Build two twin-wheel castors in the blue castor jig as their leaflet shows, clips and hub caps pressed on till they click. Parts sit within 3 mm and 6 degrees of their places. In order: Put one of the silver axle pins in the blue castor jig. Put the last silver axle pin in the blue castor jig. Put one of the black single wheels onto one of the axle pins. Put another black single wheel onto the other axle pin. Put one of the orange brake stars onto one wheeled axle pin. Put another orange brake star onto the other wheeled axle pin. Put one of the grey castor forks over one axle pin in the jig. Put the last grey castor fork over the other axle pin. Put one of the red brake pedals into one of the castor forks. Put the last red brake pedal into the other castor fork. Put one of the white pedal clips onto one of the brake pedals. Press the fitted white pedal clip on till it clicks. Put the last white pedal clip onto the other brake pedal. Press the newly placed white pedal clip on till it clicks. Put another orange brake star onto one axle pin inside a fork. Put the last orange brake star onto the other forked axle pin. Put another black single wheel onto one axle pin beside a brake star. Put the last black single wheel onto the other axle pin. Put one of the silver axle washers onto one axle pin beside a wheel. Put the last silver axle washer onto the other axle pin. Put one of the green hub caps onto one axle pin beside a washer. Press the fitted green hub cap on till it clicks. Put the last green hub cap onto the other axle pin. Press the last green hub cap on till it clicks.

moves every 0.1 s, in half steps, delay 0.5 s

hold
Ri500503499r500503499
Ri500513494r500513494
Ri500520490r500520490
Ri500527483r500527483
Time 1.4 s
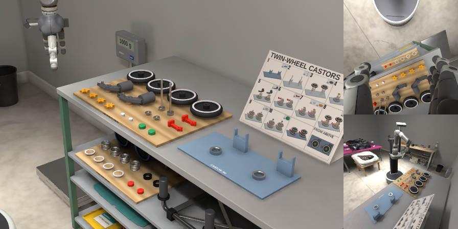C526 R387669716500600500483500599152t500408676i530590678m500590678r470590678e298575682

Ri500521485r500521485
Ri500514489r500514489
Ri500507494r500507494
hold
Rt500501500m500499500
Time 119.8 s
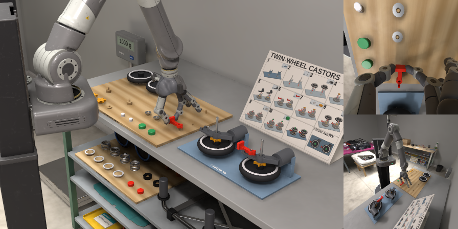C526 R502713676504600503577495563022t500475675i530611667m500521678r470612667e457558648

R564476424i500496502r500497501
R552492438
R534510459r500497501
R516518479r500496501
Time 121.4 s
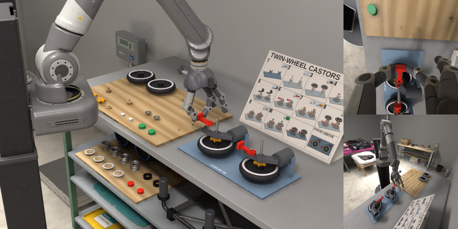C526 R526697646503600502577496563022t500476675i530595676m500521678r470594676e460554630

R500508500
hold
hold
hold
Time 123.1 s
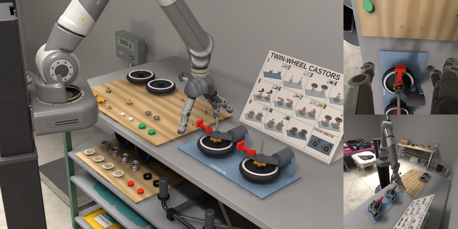C526 R526702646502600502577497563148t500413679i530616664m500584680r470623659e464556631

R498484499t500508500m500489500
R498482501t500507500m500487500
R495484503t500507500m500487500
R492488506t500507499m500488500
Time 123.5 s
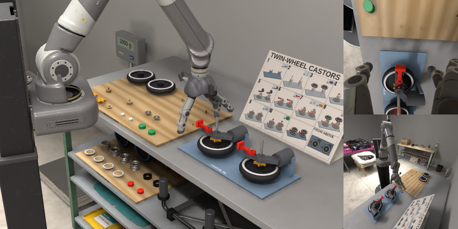C526 R526702646502600502578497563143t500415677i530622660m500582679r470624657e464556631

R487492509t500507499m500488500
R482494512t500508499m500488500
R478496513t500509500m500488497
R475500516t500510500m500488491
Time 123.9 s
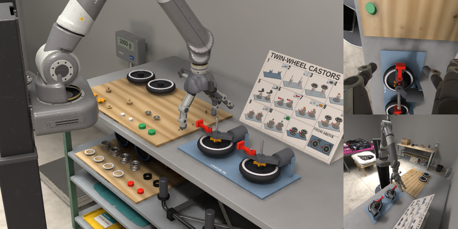C526 R526699646503600502577497563119t500425676i530622659m500568678r470625657e461554630

R472504517t500510500m500487484
R472506519t500510500m500488486
R469508521t500510500m500489491
R468508520t500512494m500490497
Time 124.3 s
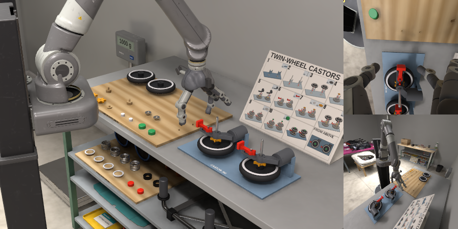C526 R523697648503600502577497563096t500433676i530622659m500553678r470625657e458553630

R468510520t500512489m500494499
R470510519t500512485m500495500
R470510519t500512487m500495500
R468510520t500510492
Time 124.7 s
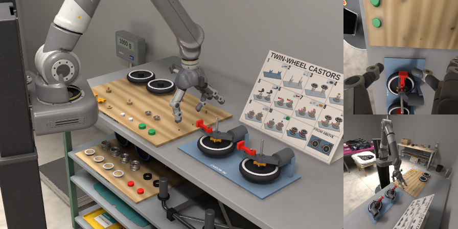C526 R517697652503600502577497563068t500444676i530622659m500535663r470625657e455552631

R468508520t500507497m500497500
R469508521t500505500
R470510519t500505501
R470510519t500503500
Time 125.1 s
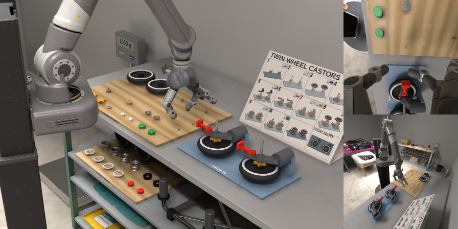C526 R511699656503600502578497563046t500458668i530622659m500526660r470625657e453551633

R469510521t500504499i500501499m500495498r500497503
R469510521t500501500i500502498m500499500r500500501
R468510520t500504499i500501499m500495498r500497502
R468508518t500503500i500503497m500502501r500501499
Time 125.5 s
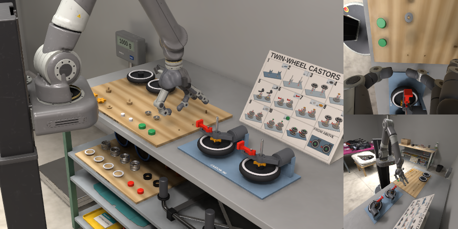C526 R503701661503600502578497563029t500470657i530622659m500522660r470625657e451551636

R469508521i500504496r500503498
R469510521
R468510520i500505496r500503497
R468510520i500503497r500501499
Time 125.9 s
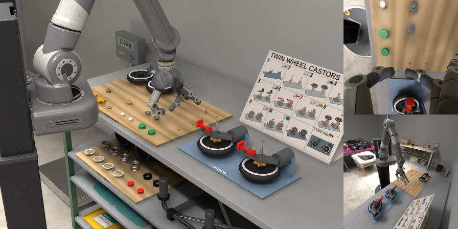C526 R498703665503600502578497563023t500473658i530622660m500520659r470624658e449551638

R468510518i500503497
R470510519i500501499
R469510521
R469510521
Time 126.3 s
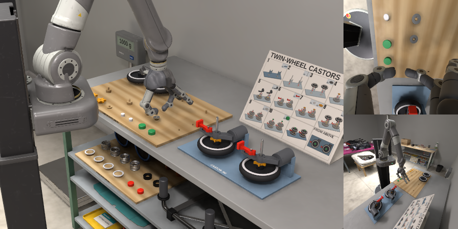C526 R490706670503600502578497563021t500476658i530621660m500521660r470624658e447551641

R468510518
R468510518
R468510518
R469508521
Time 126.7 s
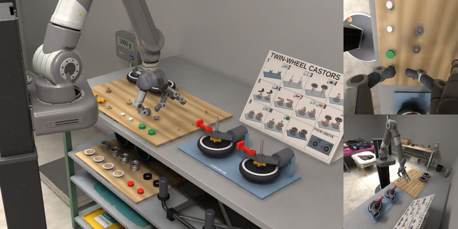C526 R484708674503600502578497563022t500476658i530624657m500521660r470625657e445551644

R469508521
R470510519
R471510517
R474510518
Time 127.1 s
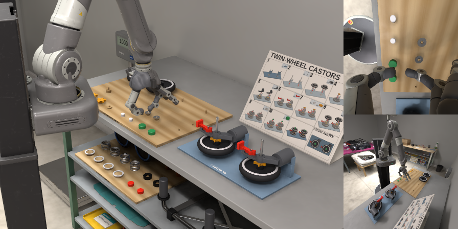C526 R476710679503600502577497563022t500476658i530625657m500521660r470625657e443552648

R477510515
R480510513
R483510510
R488510507
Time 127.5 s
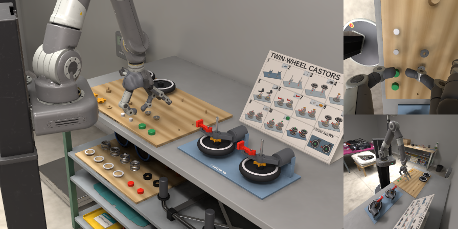C526 R469712683503600502578497563022t500476658i530625657m500521660r470625657e440553652

R492510506
R495508503
R498506501
hold
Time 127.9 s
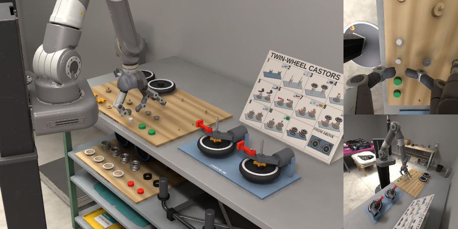C526 R464715686503600502578497563022t500476658i530625657m500521660r470625657e439554656

hold
hold
R501510498501500498500
R502522499
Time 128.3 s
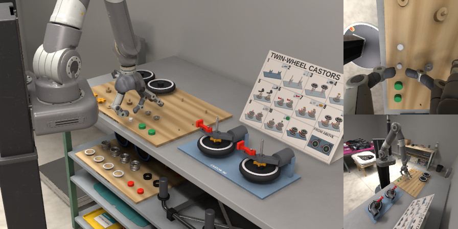C526 R462717688503600502578497563022t500476658i530625657m500521660r470625657e439555658

R502524499
R502516501
R498508499
R498502499
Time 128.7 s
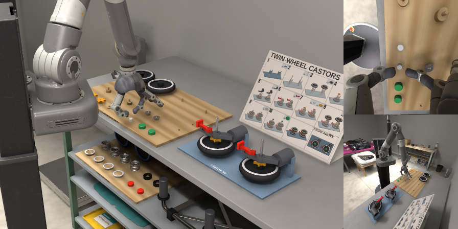C526 R462717688502600502578497563022t500476658i530625657m500521660r470625657e439556659

hold
hold
Rt500505500m500495500
hold
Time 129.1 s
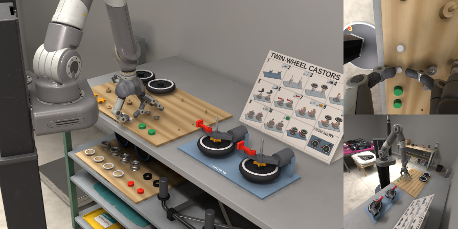C526 R462722688503600502577496563022t500476658i530625657m500521660r470625657e441559662

Rm500495500
Rt500504500m500495500
Rm500495500
Rt500504500m500495500
Rt500499499m500499499
Rt500501499i500496504m500497498r500496504
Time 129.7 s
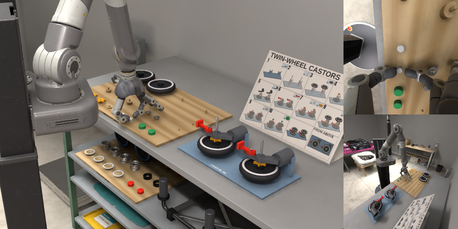C526 R462722688503600502577496563015t500479658i530625657m500518660r470625657e441559662

R501492498i500493506r500493506
R502478499t500503499m500497499r500493506
R511458491i500495504
R527440478i500495504r500495504
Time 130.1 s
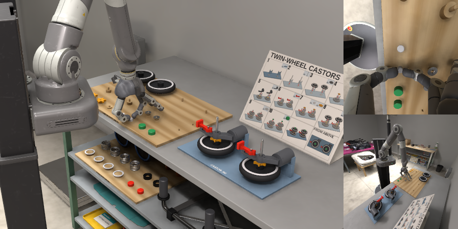C526 R462722688503600502577496563009t500482658i530625657m500514661r470625657e441559662

R546434461i500495504m500496498
R563442445
R573452437
R579462432
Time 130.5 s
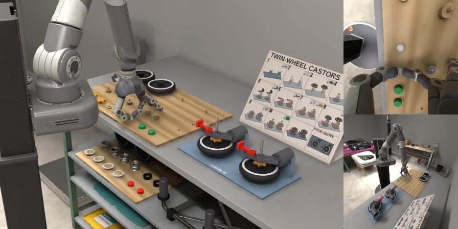C526 R462720687503600502578496563009t500481658i530619662m500513660r470619662e440557660

R579468430
R581472431
R581474431e514498473
R581474431e515500477
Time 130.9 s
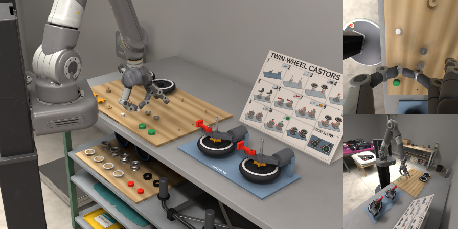C526 R471706680504600503577496563008t500482658i530614666m500513660r470614665e438549645

R581472431e518500478
R582472429
R581474431
R581474431
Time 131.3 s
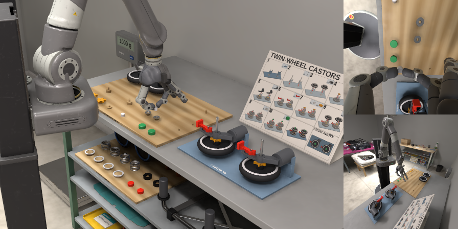C526 R489699664503600503577496563008t500482658i530613666m500513660r470614666e441547634

R581474431
R581474431
R581474431
R581474431
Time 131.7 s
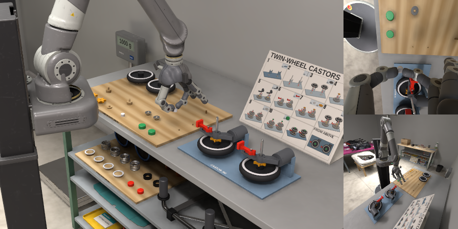C526 R507693649503600503577496563008t500482658i530613666m500513660r470614666e445547629

R582474429
R582476429
R582482429
R582490429
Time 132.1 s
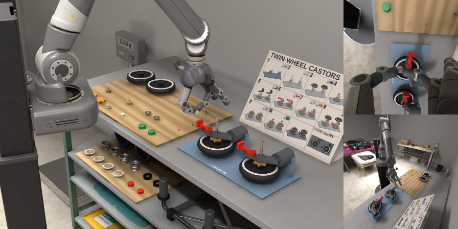C526 R525687633503600502577496563008t500482658i530613666m500513660r470614666e452549625

R581504431
R578522434
R562546446
R538570469
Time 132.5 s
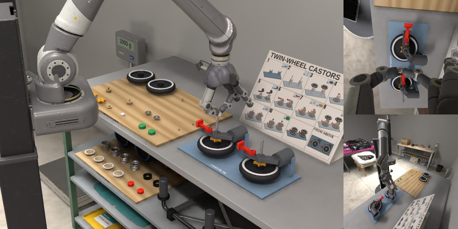C526 R540682620503600502577496563008t500482658i530613666m500513660r470614666e461553620

R516574486
R505558497
R499536502
R498516501
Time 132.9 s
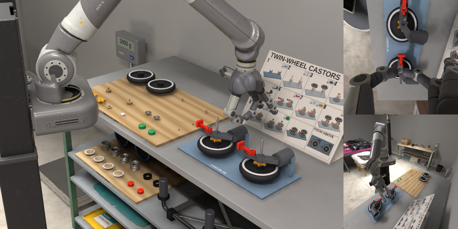C526 R560682602503600502577497563008t500482658i530613666m500513660r470614666e475562615

hold
hold
R499508504
R499518504
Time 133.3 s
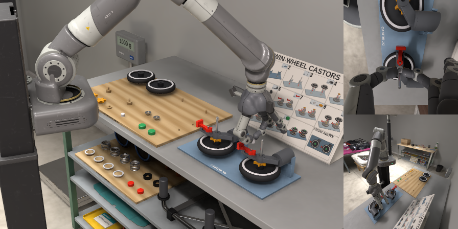C526 R566695597502600502578497563008t500482658i530613666m500513660r470614666e484571613

R499522504
R498518501
R498510499
hold
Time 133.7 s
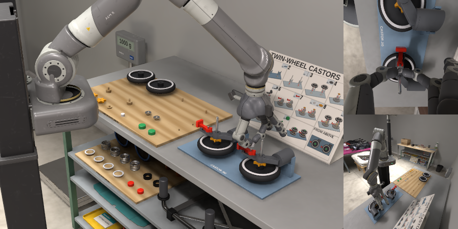C526 R565698598503600502578496563008t500482658i530613666m500513660r470614666e485571613

hold
R500498500495500496500t500501499m500497498
R499498502489500493500m500499500
R497496503483500487500t500499500m500501500e482484545
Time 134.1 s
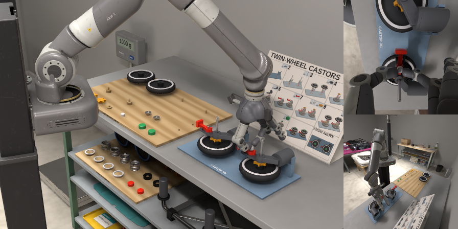C526 R565702598503600502578496563008t500482658i530613666m500513660r470614666e486573613

R496494505478500482500t500498500m500503500
R494492509475500479500t500496500m500504500
R491494510473500478500t500497500i500505496m500505500r500505496
R491496510473500478500t500499500i500508494r500507494
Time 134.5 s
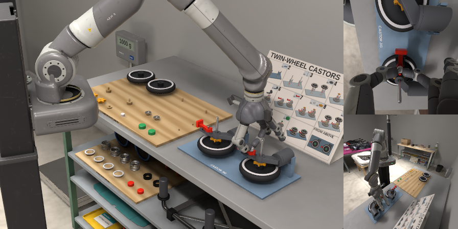C526 R565703598504600501577496563008t500482658i530613666m500513660r470614666e486572613

R494498509474500481500i500509493r500508493
R496498505483500487500i500506494r500506495
Ri500504497
Ri500504497r500502498
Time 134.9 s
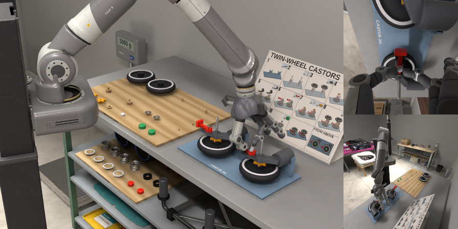C526 R565702599516598486577496564012t500480658i530613666m500516660r470614666e481568624

Ri500504496r500501499
Rt500504500m500495500
R499500502t500505500
Rt500505500i500502498m500494500
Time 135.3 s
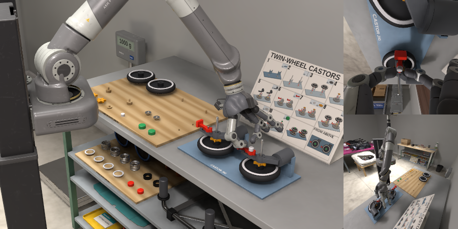C526 R563701600528591471577497564017t500479658i530622660m500519660r470621660e476568640

Rt500504500m500494500
Rt500504500m500494500
Rt500504500m500494500
R500502500t500504499
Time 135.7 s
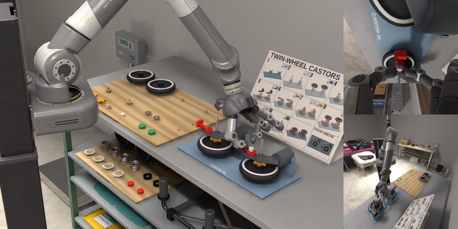C526 R564701600529591470577497564016t500480658i530622659m500518661r470624657e476569641

R503512497t500505499
R506522493t500502498m500496497
R506526491t500504497i500497502m500491495r500493506
R506524491t500510493i500496503m500480487
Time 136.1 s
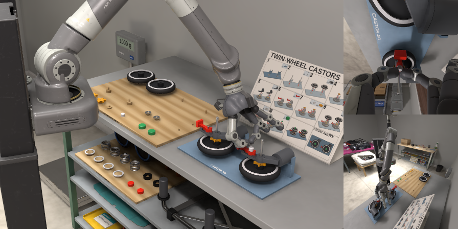C526 R564701600529591470577497564003t500485658i530621660m500511661r470625657e476569641

R509528488t500518488i500496503m500469477r500493506
R510530486t500520487i500497502m500467474r500492506
R510528486t500519489i500497502m500467476r500492506
R509526488t500519490i500498501m500467477r500492506
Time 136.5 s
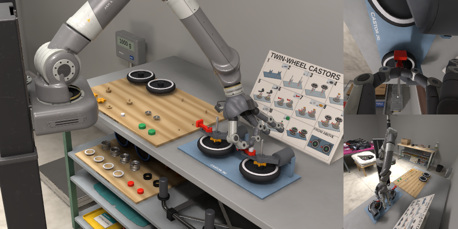C526 R564703600529591470577497564000t500489657i530621660m500508660r470625657e477570641

R504512493r500492505
R499498496i500502499r500492505
R499498496m500467476
R501500498t500520488r500494503
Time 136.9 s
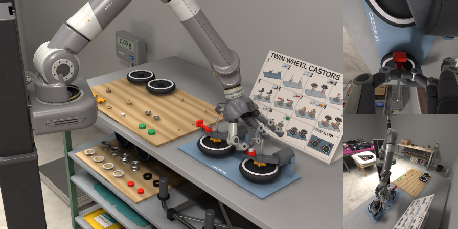C526 R564704600530590469577496564000t500490653i530611668m500507656r470616664e479571641

Rm500467474
Ri500501499r500496502
Rr500496502
R501500498t500519487i500502499
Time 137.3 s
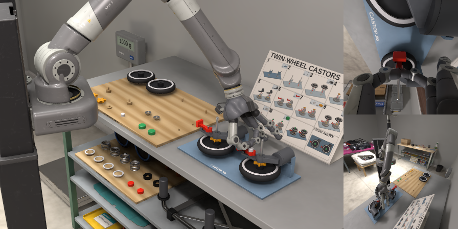C526 R564704600529591469577497564000t500490654i530604673m500506657r470606671e478570641

R499492502t500512492i500509494m500477483r500504497
R497486503502500501500t500498499i500510493m500497496r500516490
R498488499510500509500t500488503i500513490m500513501r500521486
R502494494520500518500t500488503m500515502r500517489
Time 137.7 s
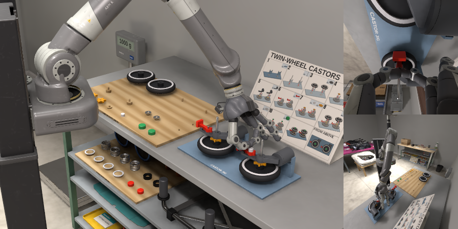C526 R564703600529591469577497564000t500490655i530607671m500506658r470600674e478570641

R509498488527500522500i500509493r500511492
R509500490527500522500t500495501i500507494r500508494
R506502493527500522500i500505496
R505506495527500522500i500505496
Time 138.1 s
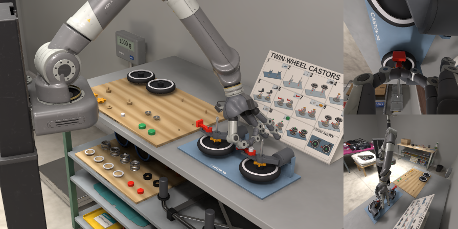C526 R564702600529591470577496564000t500489655i530611669m500506658r470603672e477569641

R506508493521500516500t500499500
R503510497514500510500i500505496
Ri500504496
hold
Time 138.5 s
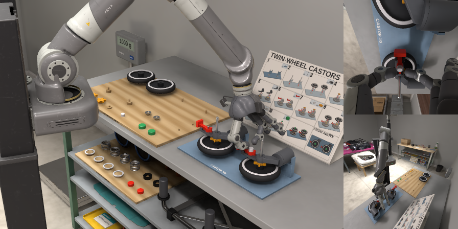C526 R564701599515598486577497564019t500478658i530618663m500520660r470622659e481568624

hold
Rt500505500m500495500
hold
Rm500495500
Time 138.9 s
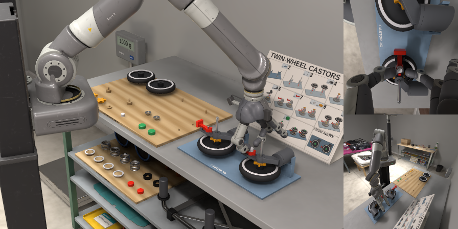C526 R565703598503600500577497563020t500477658i530622660m500521660r470625657e486573614

Rt500504500m500495500
Rm500495500
Rt500498500m500495500
Rt500500499i500500501m500498499
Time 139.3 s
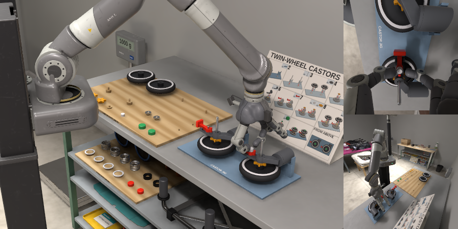C526 R565703598503600501577497563020t500477658i530625657m500521660r470625657e487573613

Rt500502498i500495505m500497497r500497503
R500498500i500493506m500498498r500494505
R501494498t500504499i500493506m500497498r500493506
R501492498t500503499i500495504r500494505
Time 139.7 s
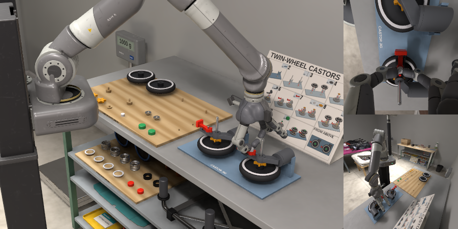C526 R565703598503600501577497563009t500482658i530625657m500514661r470625657e487573613

Ri500495504r500494505
Rm500496498
Rr500498501
hold
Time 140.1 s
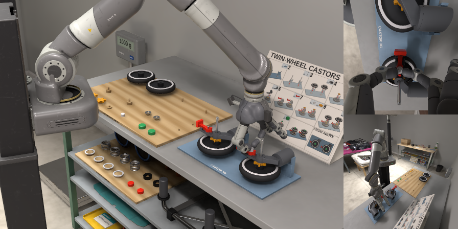C526 R565703598503600501577497563009t500481658i530621660m500513660r470622659e487573613

R500500500t500501499m500498499r500501499
R500502500t500500499i500501499m500499500
R500504500t500498500m500502500
Rt500497500m500503500
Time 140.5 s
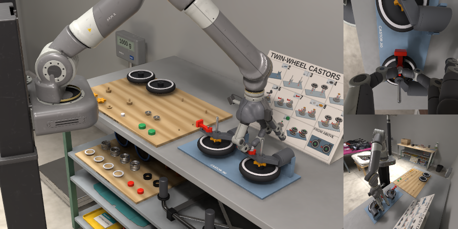C526 R565702598503600501577497563008t500482658i530615665m500513660r470615665e486573613

Rt500495500m500506500
Ri500505496m500507500r500506496
R500488500i500507494r500505496
R500472500i500507494r500511491
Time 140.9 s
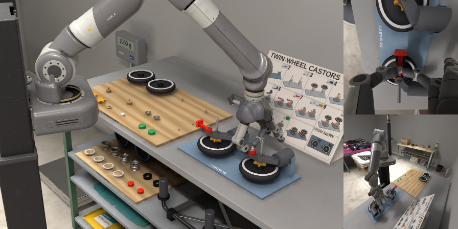C526 R565702598503600501577497563009t500481658i530614666m500513660r470611669e486573613

R498446499i500506495r500508493
R496422501r500508493
R486414513
R464424532
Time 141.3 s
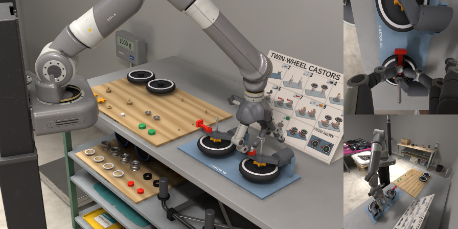C526 R565703598503600501577497563016t500478658i530615665m500517660r470611668e487573613

R443450551
R428476565
R420496572501500502500
R418508571
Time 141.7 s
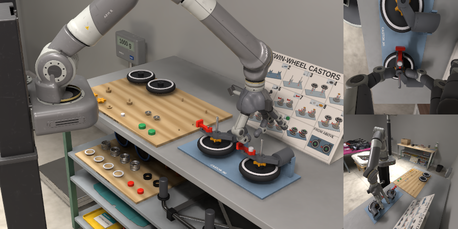C526 R565692598503600501577497563022t500476658i530624658m500521660r470622659e482568613

R418518571
R420522572
R420524572
R421526570
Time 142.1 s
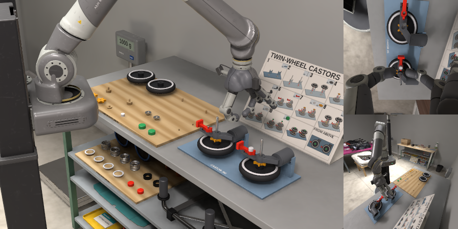C526 R554680608504600501577496563022t500476658i530624657m500521660r470624657e469557617

R421526570
R420526572
R420528572
R421526570
